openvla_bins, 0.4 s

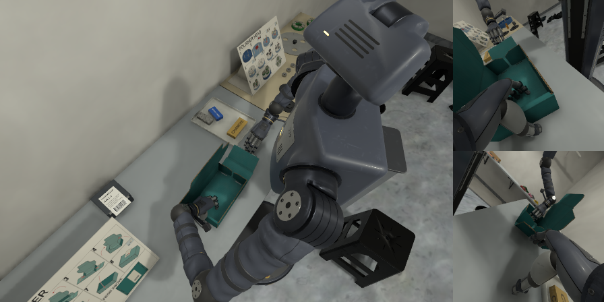R 147 -21 1244, -32 70 63, -45 47 -76, 96, tips 15 -12 123, 21 106 124, 4 106 125, -13 107 122, -28 104 102. L -73 279 1069, 10 61 79, -57 68 -46, 78, tips 15 -4 124, 21 -89 125, 3 -105 123, -12 -92 120, -28 -92 108. Base. Camera 1077, 6 -52 -85

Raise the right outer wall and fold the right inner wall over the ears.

128 129 127 128 128 128 255 128 128 128 128 128 128 128 128 128 128 128 128 128 128 128 128 128 128 128 128 128 197 128 128 128 128 128 128 128 129 128 128 129 128 128 129 128 128 128 128
